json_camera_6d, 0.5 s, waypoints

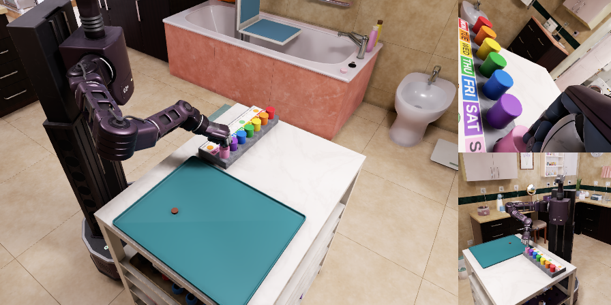R -18 -23 1130, 19 71 68, 97 -23 -4, 0, tips 18 37 68, 14 40 105, 5 37 62, -8 34 55, -19 33 50. Base. Camera 823, 1 -74 -67
{"arm": {"position": [-0.018, -0.023, 1.130], "rotation": [-0.126, -0.664, 0.737, 0.973, -0.227, -0.038], "gripper": 0.000, "thumb": [0.018, 0.037, 0.068], "index": [0.014, 0.040, 0.105], "middle": [0.005, 0.037, 0.062], "ring": [-0.008, 0.034, 0.055], "little": [-0.019, 0.033, 0.050]}, "base": [0.000, 0.000, 0.000]}

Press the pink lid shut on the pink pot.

{"arm": {"position": [-0.018, -0.024, 1.123], "rotation": [-0.126, -0.665, 0.737, 0.979, -0.205, -0.018], "gripper": 0.000, "thumb": [0.018, 0.038, 0.068], "index": [0.014, 0.041, 0.105], "middle": [0.006, 0.037, 0.062], "ring": [-0.008, 0.034, 0.055], "little": [-0.019, 0.033, 0.050]}, "base": [0.000, 0.000, 0.000]}
